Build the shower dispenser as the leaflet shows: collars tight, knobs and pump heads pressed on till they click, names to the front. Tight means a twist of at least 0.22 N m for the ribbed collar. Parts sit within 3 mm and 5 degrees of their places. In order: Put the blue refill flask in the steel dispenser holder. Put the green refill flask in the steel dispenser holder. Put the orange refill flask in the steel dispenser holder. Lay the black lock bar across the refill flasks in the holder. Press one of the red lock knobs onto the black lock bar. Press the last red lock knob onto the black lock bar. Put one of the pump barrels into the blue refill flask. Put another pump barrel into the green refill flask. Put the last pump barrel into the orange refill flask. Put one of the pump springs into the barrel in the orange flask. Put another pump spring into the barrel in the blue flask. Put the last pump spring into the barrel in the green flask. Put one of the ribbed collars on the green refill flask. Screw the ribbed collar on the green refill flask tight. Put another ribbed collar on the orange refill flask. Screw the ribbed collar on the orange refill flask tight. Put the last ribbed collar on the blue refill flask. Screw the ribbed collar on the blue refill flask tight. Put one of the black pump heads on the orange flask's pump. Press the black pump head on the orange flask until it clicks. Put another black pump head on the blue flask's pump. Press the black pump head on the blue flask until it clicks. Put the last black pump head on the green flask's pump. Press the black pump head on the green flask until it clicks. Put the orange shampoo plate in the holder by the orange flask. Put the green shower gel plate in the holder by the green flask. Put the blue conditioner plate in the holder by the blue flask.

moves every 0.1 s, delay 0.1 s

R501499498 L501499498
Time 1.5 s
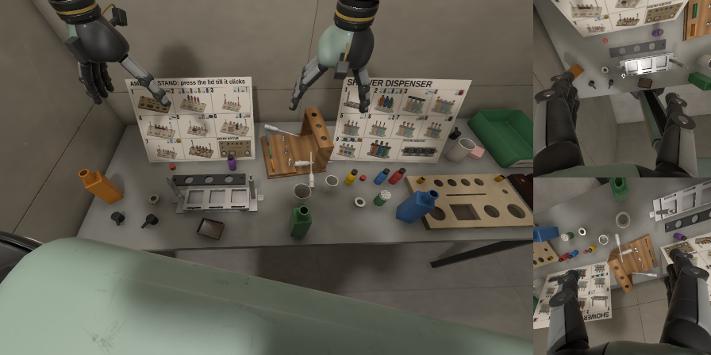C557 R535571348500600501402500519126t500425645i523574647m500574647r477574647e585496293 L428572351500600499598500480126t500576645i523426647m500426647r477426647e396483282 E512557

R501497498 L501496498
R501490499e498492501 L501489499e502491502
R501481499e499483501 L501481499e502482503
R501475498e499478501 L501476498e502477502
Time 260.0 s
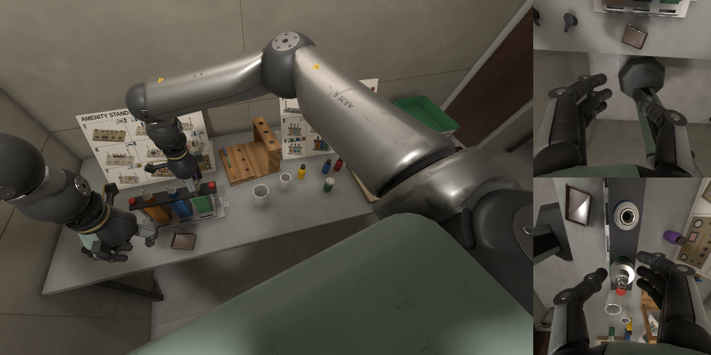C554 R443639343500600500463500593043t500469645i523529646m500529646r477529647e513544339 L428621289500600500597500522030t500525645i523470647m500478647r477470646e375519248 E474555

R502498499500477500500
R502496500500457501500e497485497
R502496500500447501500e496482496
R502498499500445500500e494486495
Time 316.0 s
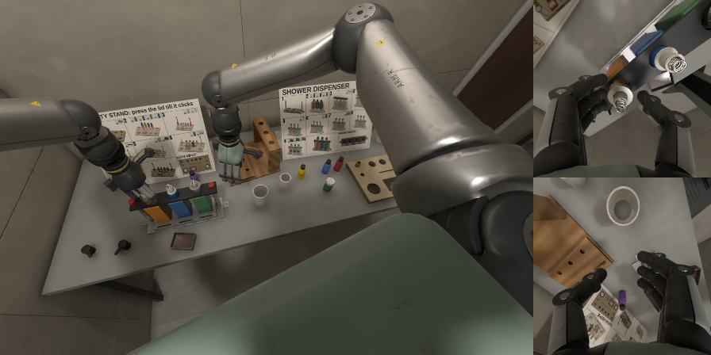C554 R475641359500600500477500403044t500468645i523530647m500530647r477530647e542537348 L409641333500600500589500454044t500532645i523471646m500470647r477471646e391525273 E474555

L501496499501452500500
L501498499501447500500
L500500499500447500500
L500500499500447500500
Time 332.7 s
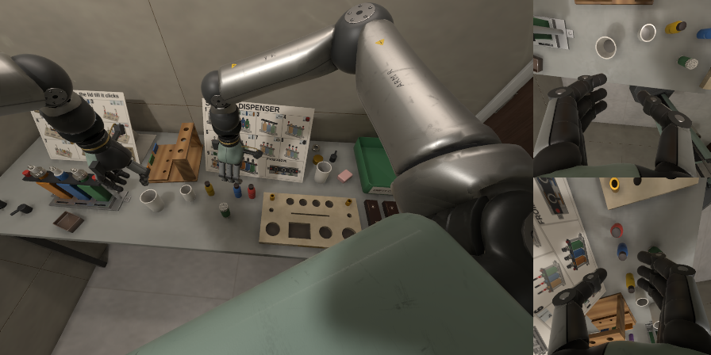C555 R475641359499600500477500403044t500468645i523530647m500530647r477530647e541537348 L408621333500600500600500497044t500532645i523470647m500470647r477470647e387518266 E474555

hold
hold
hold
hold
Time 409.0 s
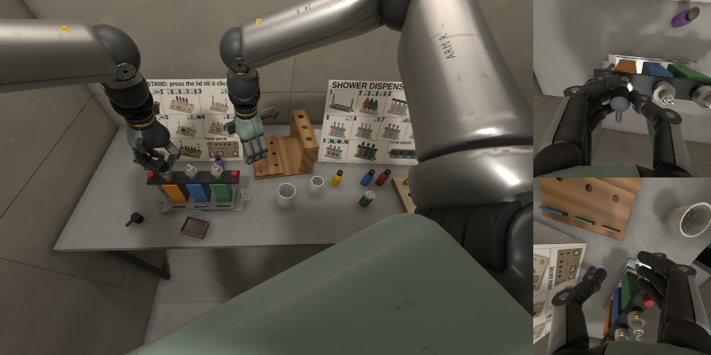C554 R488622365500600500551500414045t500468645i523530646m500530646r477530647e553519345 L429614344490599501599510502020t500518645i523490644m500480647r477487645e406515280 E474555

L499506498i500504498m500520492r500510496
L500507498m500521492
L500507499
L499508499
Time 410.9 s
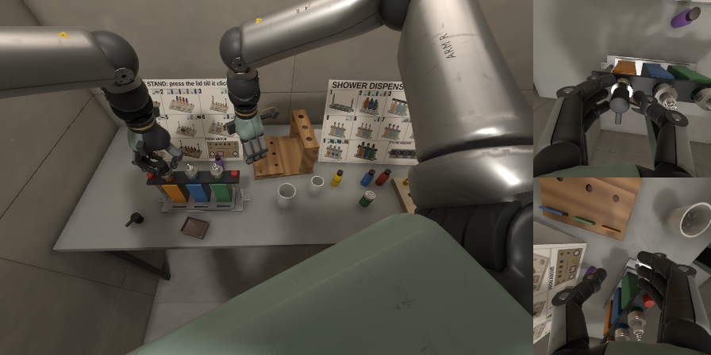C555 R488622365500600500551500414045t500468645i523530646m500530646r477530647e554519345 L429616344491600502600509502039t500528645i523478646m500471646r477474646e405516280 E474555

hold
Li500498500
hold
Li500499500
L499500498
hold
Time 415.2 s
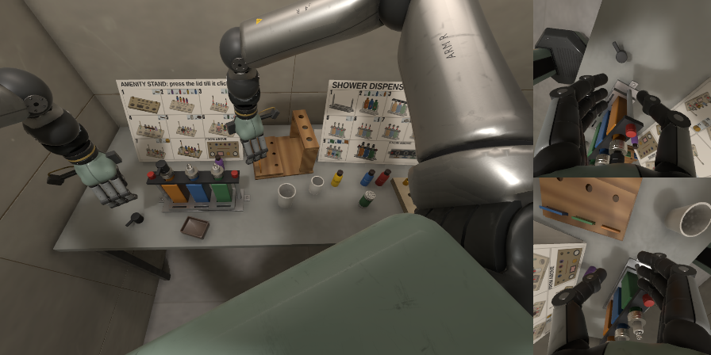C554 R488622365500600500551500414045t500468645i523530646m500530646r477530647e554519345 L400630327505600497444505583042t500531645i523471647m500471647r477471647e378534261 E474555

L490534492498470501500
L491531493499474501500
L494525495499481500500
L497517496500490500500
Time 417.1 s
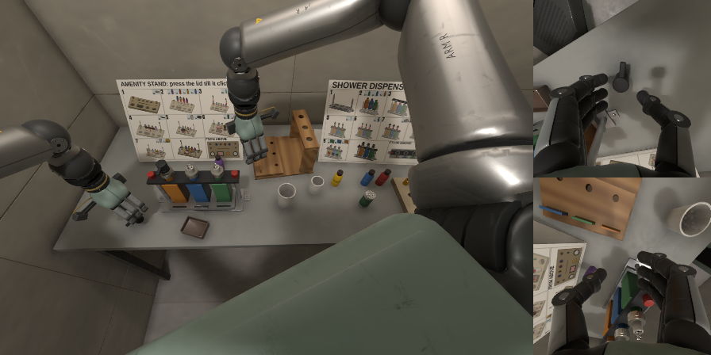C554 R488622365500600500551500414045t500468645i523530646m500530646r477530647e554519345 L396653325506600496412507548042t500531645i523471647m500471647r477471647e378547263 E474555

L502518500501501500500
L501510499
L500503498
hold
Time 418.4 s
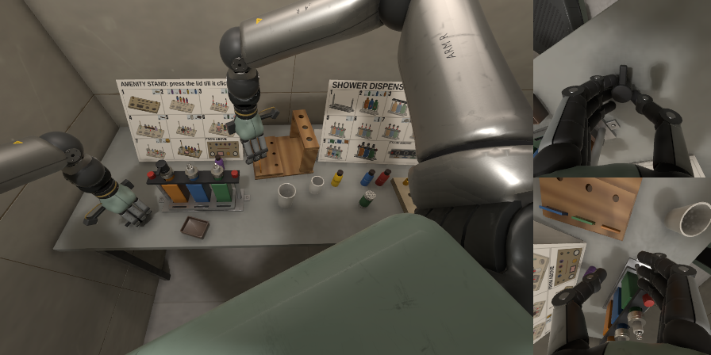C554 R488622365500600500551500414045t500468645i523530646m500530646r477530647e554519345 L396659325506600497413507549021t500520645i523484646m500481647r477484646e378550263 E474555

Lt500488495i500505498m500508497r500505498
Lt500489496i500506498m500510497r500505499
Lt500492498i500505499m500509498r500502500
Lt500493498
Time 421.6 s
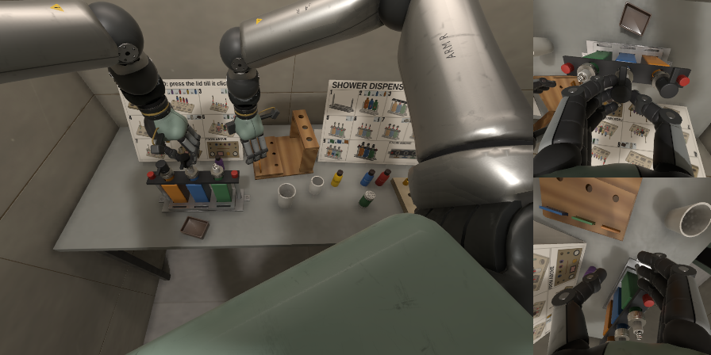C555 R488622365500600500551500414045t500468645i523530646m500530646r477530647e554519345 L447608345508600500400508497019t500518645i523485646m500481647r477488645e407515281 E474555

hold
hold
L499500497
L498500497
hold
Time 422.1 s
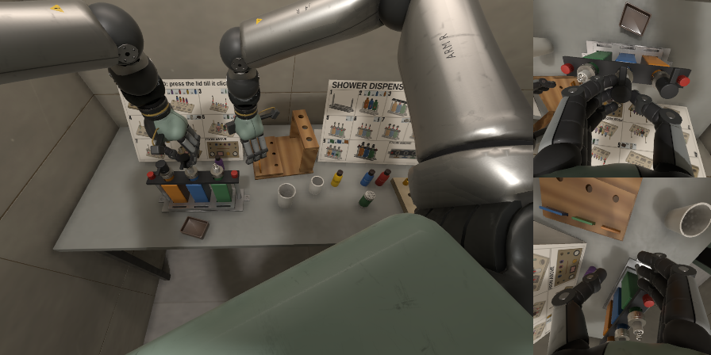C555 R488622365500600500551500414045t500468645i523530646m500530646r477530647e553519345 L446608344508600500400508497019t500518645i523485646m500481647r477488645e406516280 E474555

hold
hold
L499498499503500499500
L499498499505500499500
L502501498504500506500
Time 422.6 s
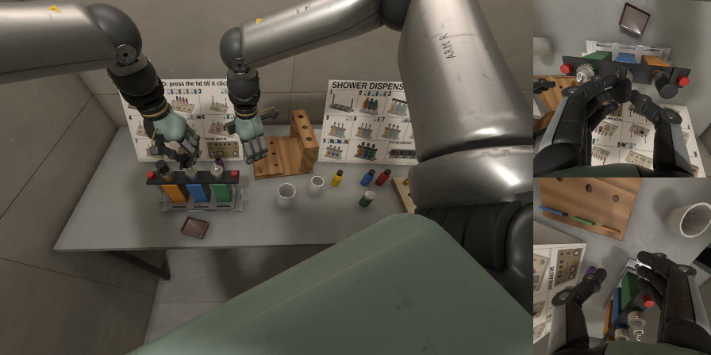C555 R488622365500600500551500414045t500468645i523530646m500530646r477530647e553519344 L446608344508600503400508497019t500518645i523485646m500481647r477488645e403516279 E474555

L506506498502500513500
L507507499500500512500t500492497i500505498r500501500
L505507500500500507500
L501505500500500503500
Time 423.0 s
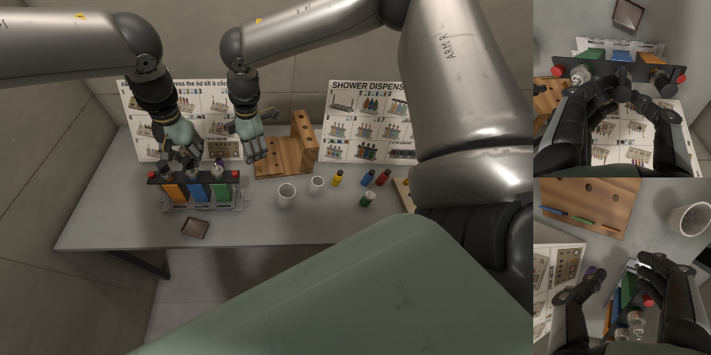C555 R488622365500600500551500414045t500468645i523530646m500530646r477530647e553519345 L447610344494600505400494498019t500518645i523485646m500481647r477488645e412515283 E474555

L498503498i500504498
L497501498
L497501498
L497500498500500499500
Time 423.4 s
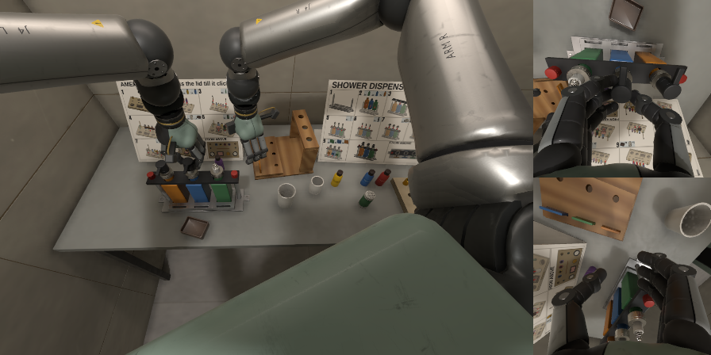C554 R488622365500600500551500414045t500468645i523530646m500530646r477530647e554519345 L447612345493600505400493498019t500518645i523485646m500481647r477489645e412515284 E474555

L496500498500500498500
L497501499501500494500
L498501499501500490500
L497502498500500489500i500504499
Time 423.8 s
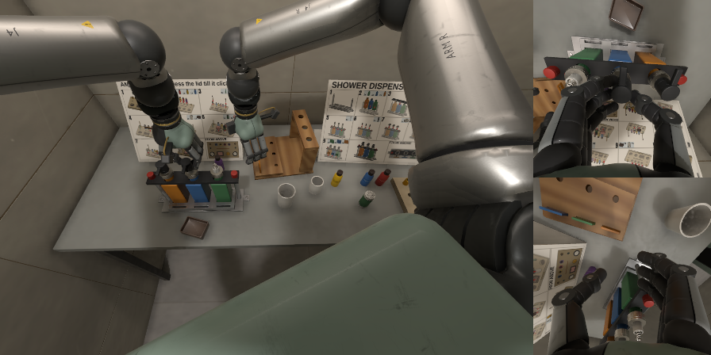C555 R488622365499600500551500414045t500468645i523530646m500530646r477530647e553519345 L446612345499600505400499498019t500518645i523485645m500482647r477489645e406517281 E474555

L497502498500500491500t500490497i500505499m500510497
L499501498500500495500t500492497i500504499m500509497
L501501498500500498500t500490497i500505499m500510497
Lt500489496i500506498m500511496r500501499
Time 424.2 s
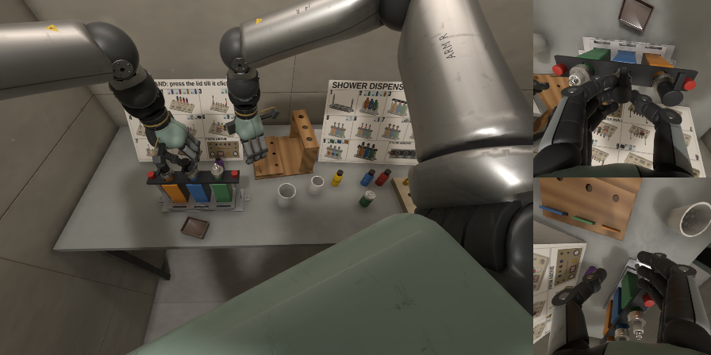C554 R488622365500600500551500414045t500468645i523530646m500530646r477530647e554519345 L446613344510599505401510497019t500518645i523485646m500482646r477489645e402519279 E474555

L501501499t500488495r500502499
Lt500487495i500507498m500512496
Lt500485494i500508498m500513496r500503499
L501502498501500502500t500481492i500510497m500516495r500505499e505497502
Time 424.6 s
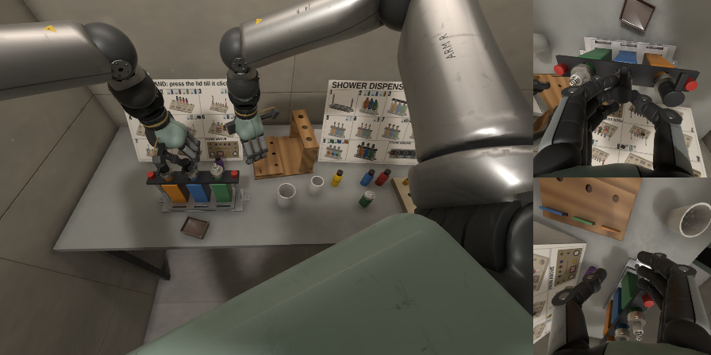C554 R488622365500600500551500414045t500468645i523530646m500530646r477530647e553519345 L446613345510599505401510497018t500518644i523486646m500482646r477490644e401519279 E474555

L502503498501499503500t500480491i500511496r500505498
L502505498m500516494
L501507499m500517494
L500509499
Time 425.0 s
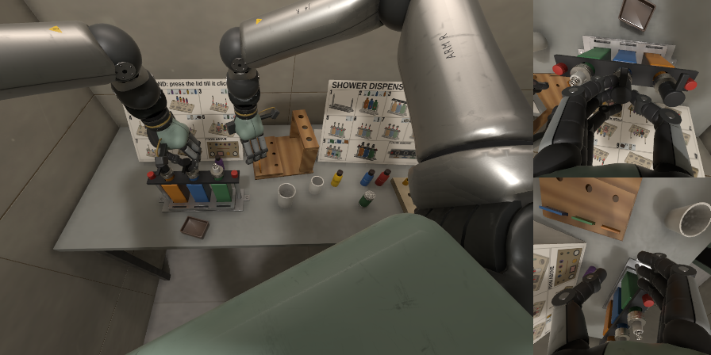C554 R488622365500600500551500414045t500468645i523530646m500530646r477530647e553519345 L446613345508599506400508497017t500517644i523486645m500482646r477495642e403518280 E474555

L499510498
L500511498t500479490i500510497m500514496
L500511498
L500511498
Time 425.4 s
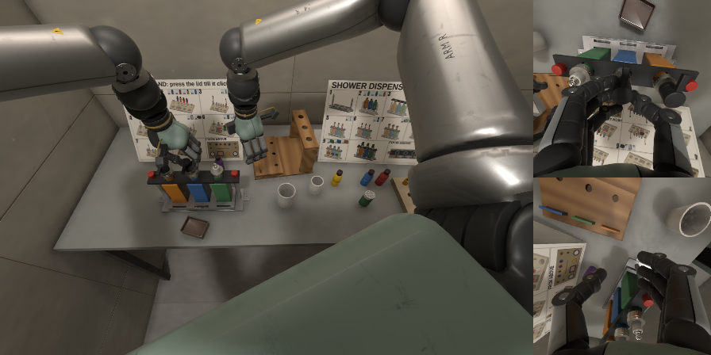C554 R488622365500600500551500414045t500468645i523530646m500530646r477530647e553519345 L446614345508599506400508496017t500517644i523486645m500482646r477495642e403519280 E474555

hold
hold
L500508498t500489496i500505499m500507498
L500506498t500501500i500501500m500501500
Li500499500m500501500r500499500
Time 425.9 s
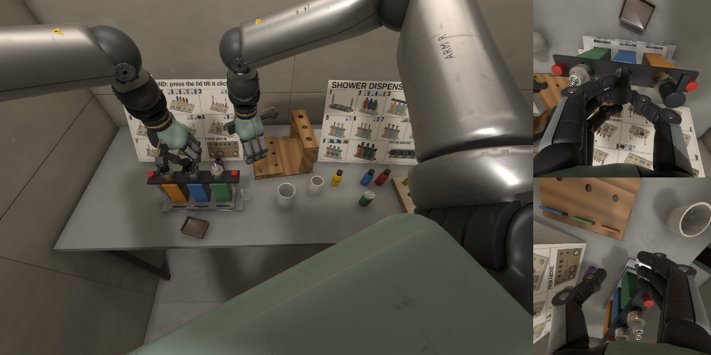C554 R488622365500600500551500414045t500468645i523530646m500530646r477530647e553519345 L446614345508599506400509497018t500517644i523485645m500481646r477495642e402519280 E474555

Lt500501500m500499500
L501502498r500498500
Lt500501500i500499500m500499500r500498500
Lt500505500i500495500m500496500r500494501
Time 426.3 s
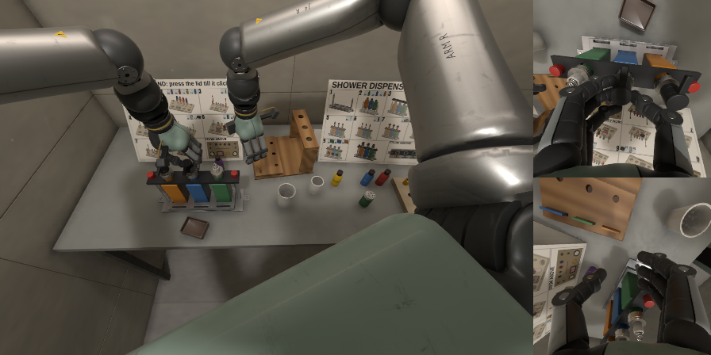C555 R488622365500600500551500414045t500468645i523530646m500530646r477530647e553519345 L446615344508600506400508497022t500519644i523484645m500479646r477494642e403519280 E474555

Lt500511501i500489501m500491500r500484503
Lt500511500i500489501r500483503
Lt500506501i500494501m500496500r500486503
Lm500501500
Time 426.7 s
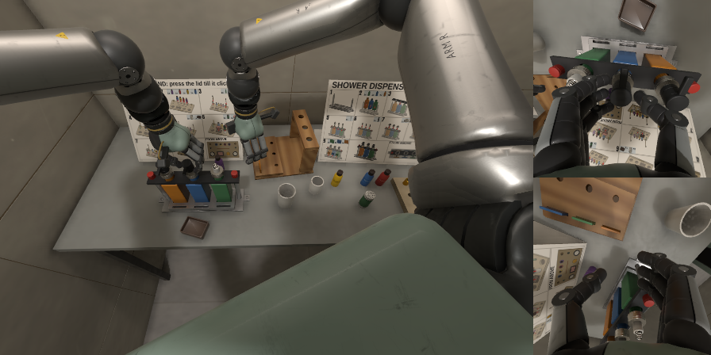C555 R488622365500600500551500414045t500468645i523530646m500530646r477530647e554519345 L446615344508600506400508497039t500528645i523473646m500472646r477477645e403519280 E474555

Lm500501500r500496501
L500498499t500499500i500501500m500501500r500500501
L500490499t500496500i500504500m500504500r500502500
L501482498t500496499i500501500m500501500r500501500
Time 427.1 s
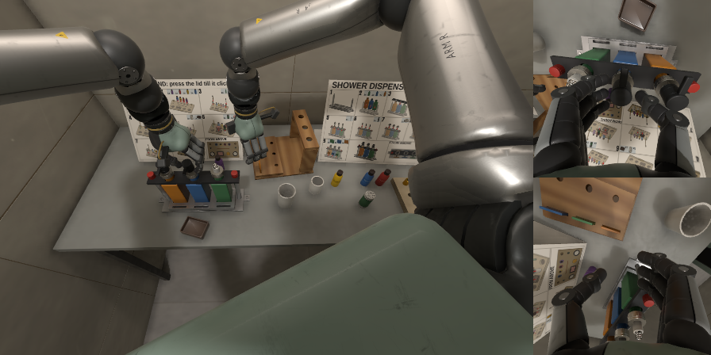C555 R488622365500600500551500414045t500468645i523530646m500530646r477530647e554519345 L447613344507600506400508497037t500528645i523474646m500473646r477475647e403518280 E474555

L505479497499500502500t500490497i500504499m500505499r500504499
L511482497497500504500t500498500i500502500m500502500r500502500
L517491497496500505500t500497500m500502500r500502500
L518501496496500505500t500493498i500504499m500504499r500504499
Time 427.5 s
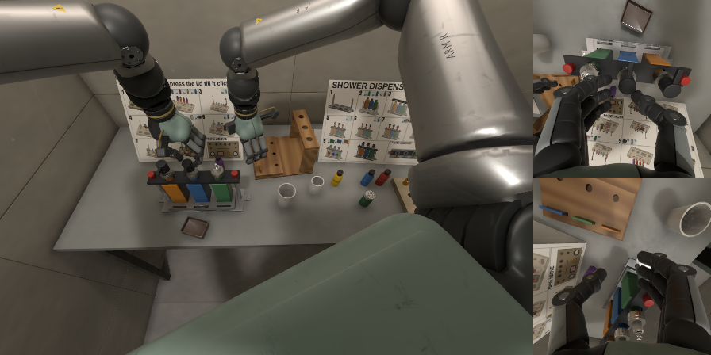C554 R488622365500600500551500414045t500468645i523530646m500530646r477530647e554519345 L451607344503600502400503496029t500523644i523477646m500477646r477477646e410514282 E474555

L510506497t500502501i500500501m500500501r500500501
L503508498499500501500m500500501r500499501
L499508498t500506502i500498501
R499499498 L498510497t500507502r500499500
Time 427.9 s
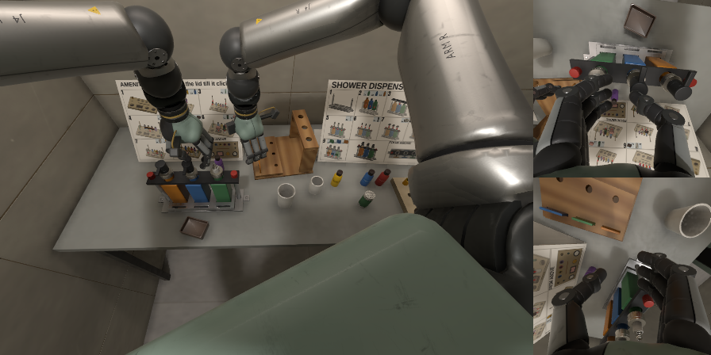C554 R488622365500600500551500414045t500468645i523530646m500530646r477530647e553519345 L453609344500600500400500497025t500520643i523477647m500477647r477478647e413515284 E474555

Lt500508503
L498506498t500509503
Lt500510503
hold
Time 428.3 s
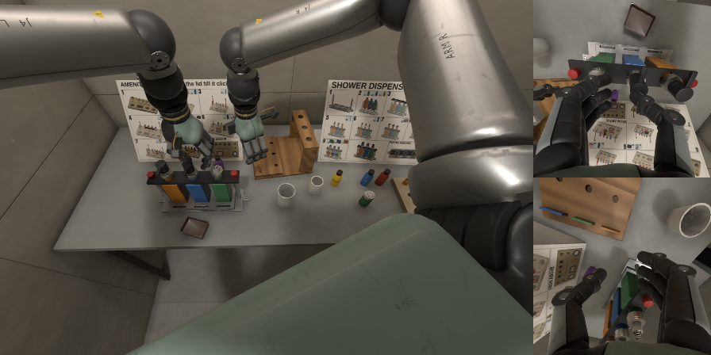C554 R488622365499600500551500414045t500468645i523530646m500530646r477530647e553519345 L453609344499600501400499497026t500521643i523477647m500477647r477477647e413515284 E474555

Lt500511504
Lt500511504
Lt500511504
hold
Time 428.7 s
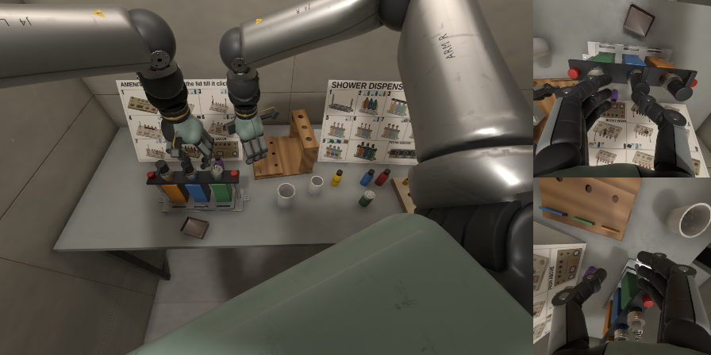C554 R488622365499600500551500414045t500468645i523530646m500530646r477530647e553519345 L453609344499600501400499497029t500523645i523477647m500477647r477477647e413515285 E474555

Lt500510503
hold
R502495500 L498501497
R507487503 L498490497
R513478505 L488484494500500499500e495485491
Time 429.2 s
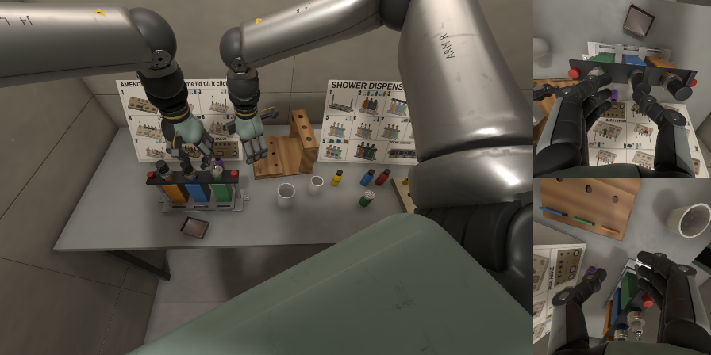C554 R489621365500600500551500414045t500468645i523530646m500530646r477530647e555518344 L453608343499600500400499497034t500529646i523477647m500477647r477477647e414514284 E474555

R518471506 L474483489t500498499e487479483
R519468506 L463488485t500494498e477486480
R518470506 L456494483t500493498e472494480
R515475506 L454497484e472497480
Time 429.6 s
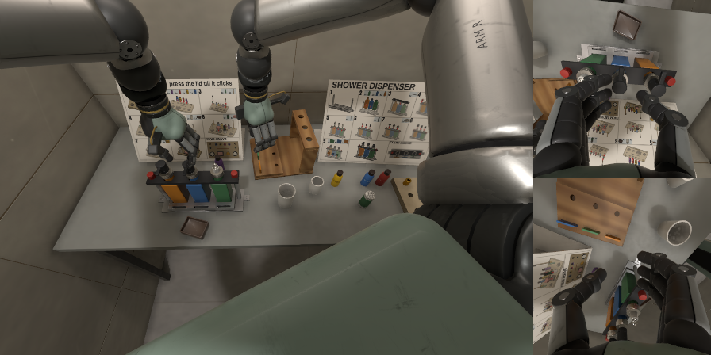C554 R496608368499600500551501414045t500468645i523530646m500530646r477530647e563512341 L441603339499600500400499497034t500529646i523477647m500477647r477477647e404507275 E474555

R511482505 L457498485e476499481
R507489503 L465498488e481500484
L474498490e487500489
L485498494
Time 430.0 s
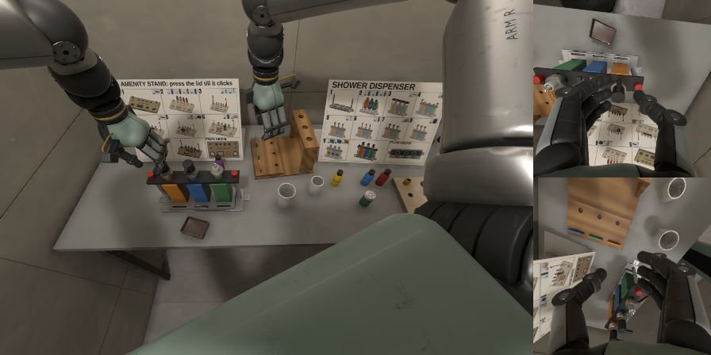C554 R501602371499600500551500414045t500468645i523530646m500530646r477530647e567509339 L424602334500600500400500497031t500525645i523477647m500477647r477477647e395506267 E474555

L494499497
hold
R500499499
hold
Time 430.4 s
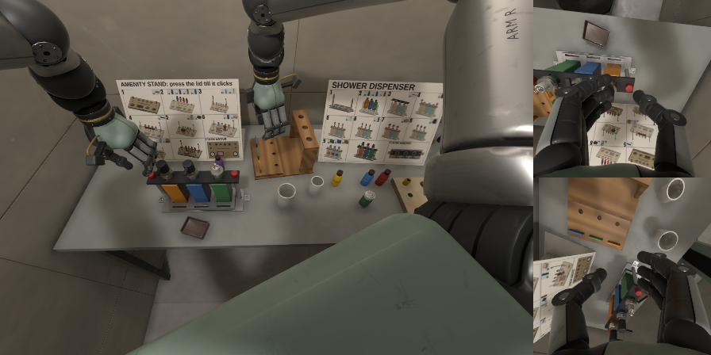C554 R501602371500600500551500414045t500468645i523530646m500530646r477530647e566509340 L422602333500600500400500497030t500525645i523477647m500477647r477477647e394506266 E474555

hold
hold
R499499498
hold
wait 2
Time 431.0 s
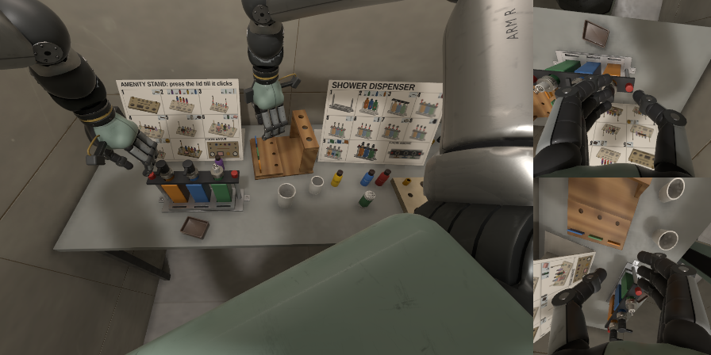C554 R501602370500600500551500414045t500468645i523530646m500530646r477530647e566509340 L422602333500600500400500497030t500525645i523477647m500477647r477477647e395506266 E474555

R500499498 B499498500
B497493500
L501499498 B494485500
B491478500
B487471500
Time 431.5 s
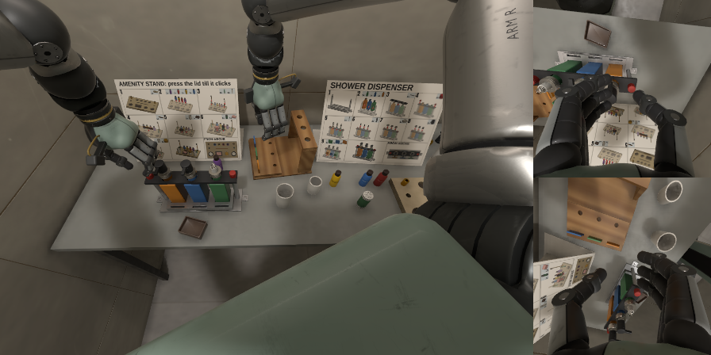C554 R501602370500600500551500414045t500468645i523530646m500530646r477530647e568509340 L422602333500600500400500497030t500525645i523477647m500477647r477477647e396506266 E474555

B484464500
B482458501
B480452501
B478448500
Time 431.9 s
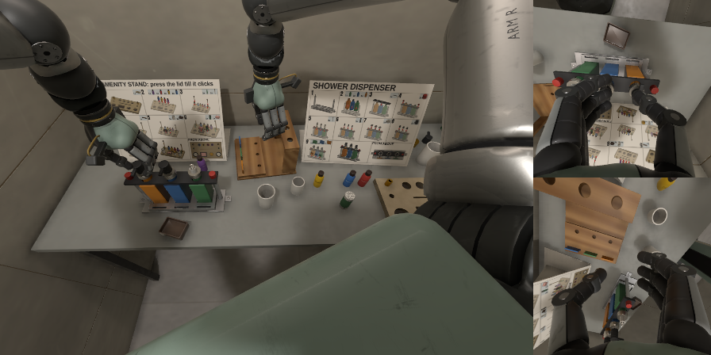C554 R501601370500600500551500414045t500468645i523530646m500530646r477530647e570509340 L422602333500600500400500497030t500525645i523477647m500477647r477477647e398506266 E474555

B477445500
B475441500
B474437500
B473436500
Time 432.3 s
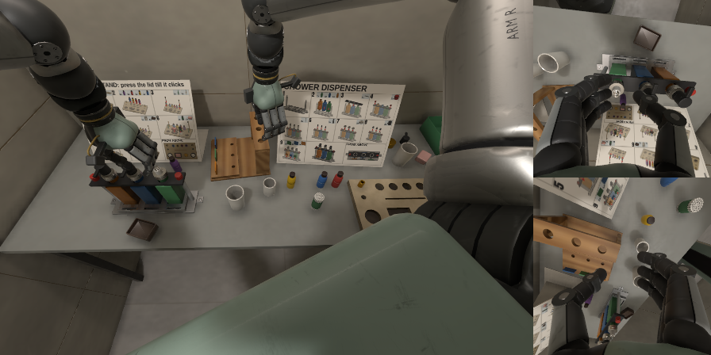C554 R501602370500600500551500414045t500468645i523530646m500530646r477530647e571509340 L422602333500600500400500497030t500525645i523477647m500477647r477477647e399506266 E474555

B472435500
B472435501
B473436501
B474438500
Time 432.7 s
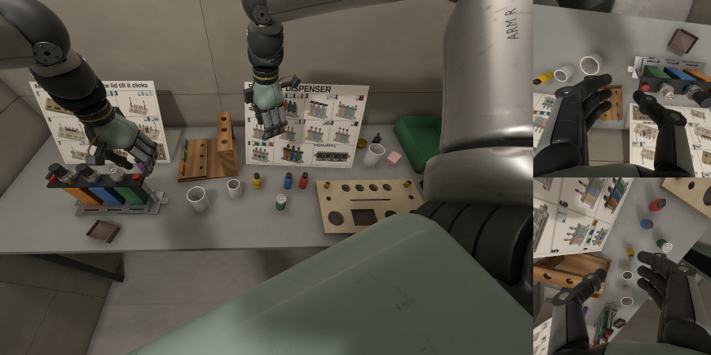C554 R500602370499600500551500414045t500468645i523530646m500530646r477530647e569509340 L422602333499600500400499497030t500525645i523477647m500477647r477477647e398506266 E474555

B474439500
B476443500
B478447500
B480452500
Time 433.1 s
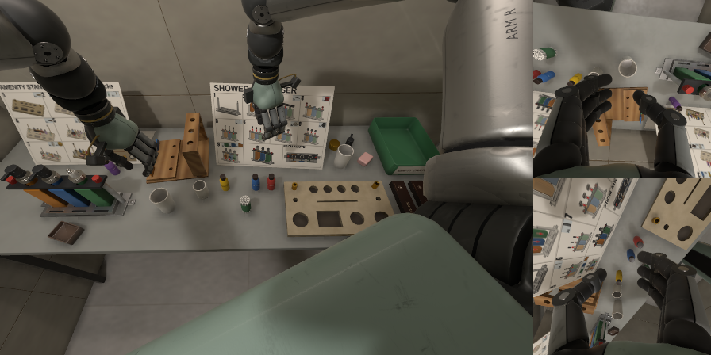C554 R500602370499600500551500414045t500468645i523530646m500530646r477530647e569509340 L422602333499600500400499497030t500525645i523477647m500477647r477477647e397506266 E474555

B482458500
B484463501
B487470501
B490477500
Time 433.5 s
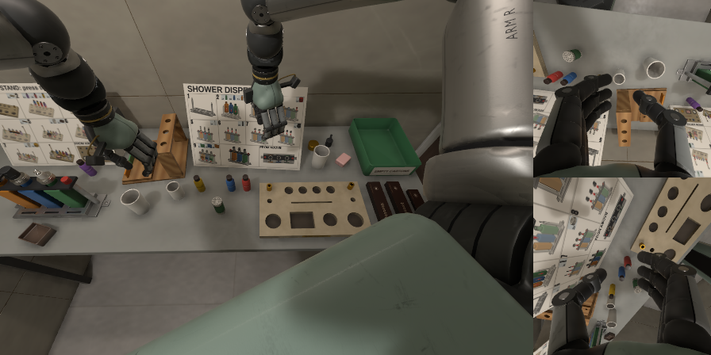C555 R500602370499600500551500414045t500468645i523530646m500530646r477530647e566509340 L421602333499600500400499497030t500525645i523477647m500477647r477477647e395506266 E474555

B493484500
B497491500
hold
hold
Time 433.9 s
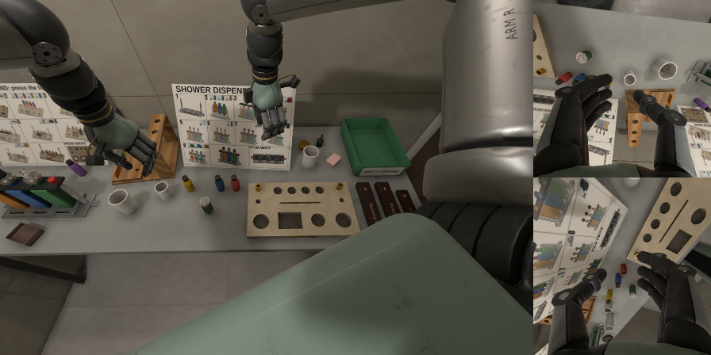C554 R500602370499600500551500414045t500468645i523530646m500530646r477530647e565509340 L421602333499600500400499497030t500525645i523477647m500477647r477477647e393506266 E474555

hold
hold
hold
hold
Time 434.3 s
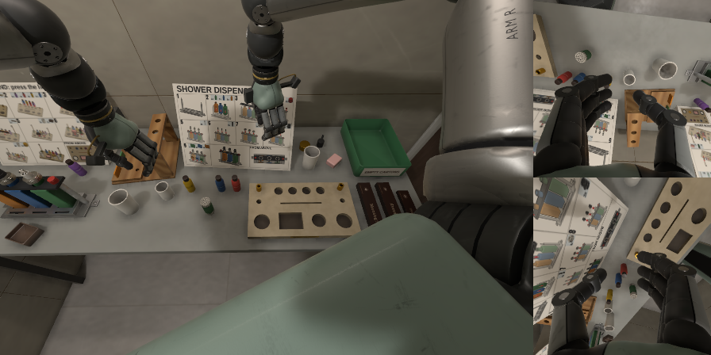C554 R501602370500600500551500414045t500468645i523530646m500530646r477530647e566509339 L422602333500600500400500497030t500525645i523477647m500477647r477477647e395506266 E474555

hold
hold
hold
hold
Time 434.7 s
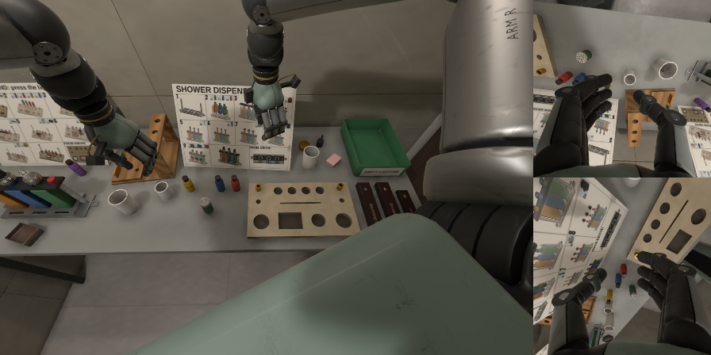C554 R501602370500600500551500414045t500468645i523530646m500530646r477530647e566509339 L422602333500600500400500497030t500525645i523477647m500477647r477477647e394506266 E474555

R509498505500497500500
R520498512500494499500t500503500i500498500m500498500r500498500
R529497519500490499500t500501500i500499500m500499500r500499500
R536497523499488499500t500502500m500499500r500498500
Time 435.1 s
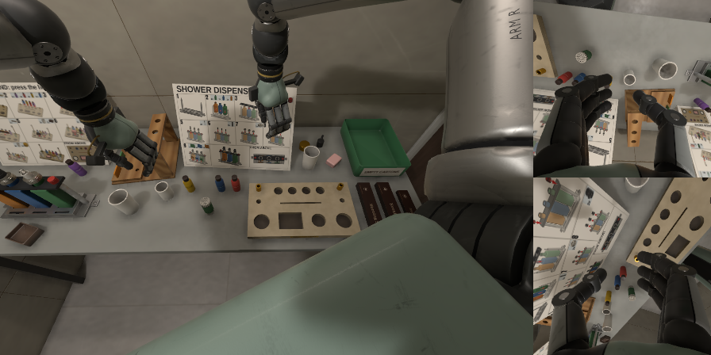C554 R506601374501600500556500417043t500469645i523529646m500529646r477530647e570509339 L422602333500600500400500497030t500525645i523477647m500477647r477477647e395506266 E474555

R539496526499487499500t500500501r500499500
R540496527500486499500
R540496527500486499500e504496497
R540496527499487498500e500497498
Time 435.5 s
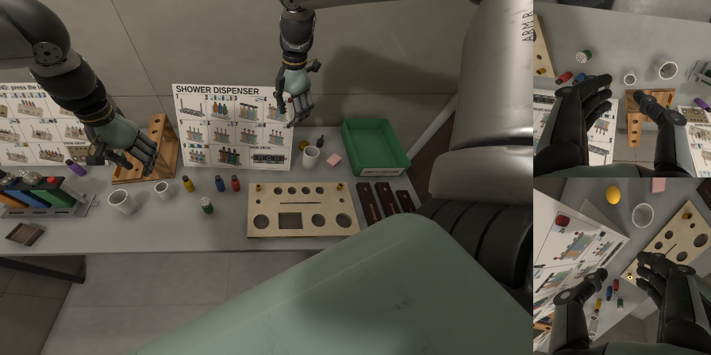C555 R523600386502600499572498430043t500469645i523529646m500529646r477529647e575509337 L422602333500600500400500497030t500525645i523477647m500477647r477477647e394506266 E474555

R540495527499487498500e498501501
R540497527499486499500e496502502
R538503526500486499500t500500499e496508505
R536510524500488498500e496516509
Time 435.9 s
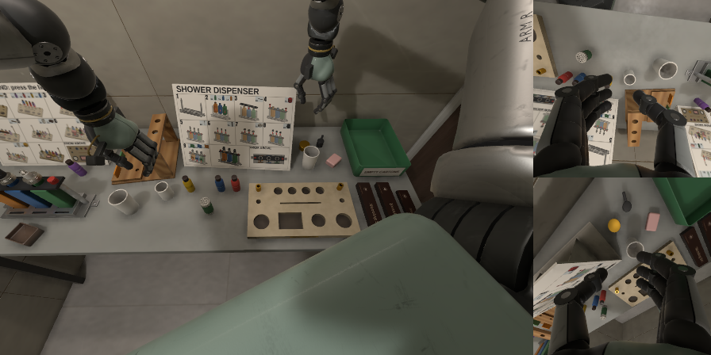C554 R541599399504600498584496447043t500469645i523529646m500529646r477529647e575510338 L422602333500600500400500497030t500525645i523477647m500477647r477477647e394506266 E474555

R526526516500491499500e498525513
R515540509500494499500e500531513
R510548505500496499500e501537513
R508547505501497500500e502537511
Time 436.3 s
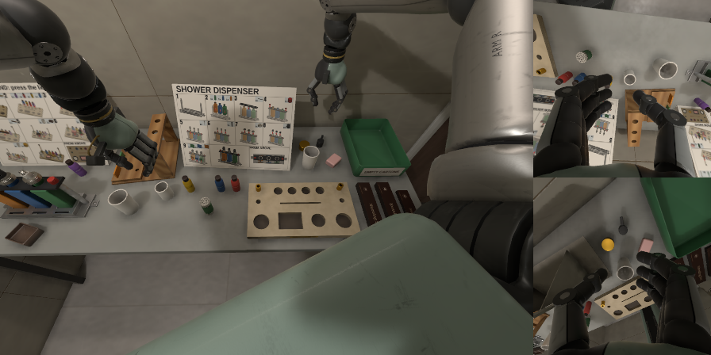C555 R551613406506600497590494457042t500469645i523529646m500529646r477529647e576522342 L422602333500600500400500497030t500525645i523477647m500477647r477477647e394506266 E474555

R508547504501498500500e498535510
R508547503500498500500e495536509
R507544503500497500500e492536508
R506540503501497500500e494533506
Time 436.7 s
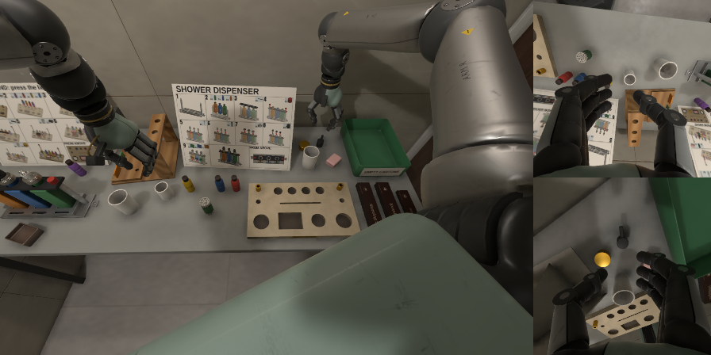C555 R555634409506600497592493461042t500469645i523529646m500529646r477529647e576537346 L422602333500600500400500497030t500525645i523477647m500477647r477477647e394506266 E474555

R504530502501498500500e494527504
R503520500e493515503
R500510499e493510502
R499502499e495504502
